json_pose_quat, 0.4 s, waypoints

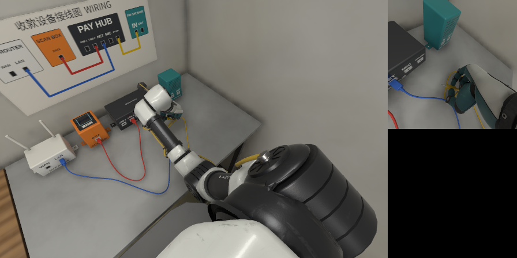R 516 -323 55, 13 23 -97, 19 -96 -20, 0, tips 18 35 107, 20 56 109, 7 45 62, -10 43 56, -22 42 50. Base. Head -43 52. Camera 55 -55 662, 44 -42 -79, -68 -74 1
{"arm": {"position": [0.516, -0.323, 0.055], "rotation": [0.107, -0.987, -0.090, -0.077], "gripper": 0.000, "thumb": [0.018, 0.035, 0.107], "index": [0.020, 0.056, 0.109], "middle": [0.007, 0.045, 0.062], "ring": [-0.010, 0.043, 0.056], "little": [-0.022, 0.042, 0.050]}, "base": [0.000, 0.000, 0.000], "head": [-0.745, 0.901]}

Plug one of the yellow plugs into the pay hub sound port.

{"arm": {"position": [0.541, -0.336, 0.047], "rotation": [0.023, -0.982, 0.048, -0.181], "thumb": [0.019, 0.045, 0.102], "index": [0.020, 0.046, 0.103], "middle": [0.007, 0.045, 0.063], "ring": [-0.011, 0.043, 0.056]}}
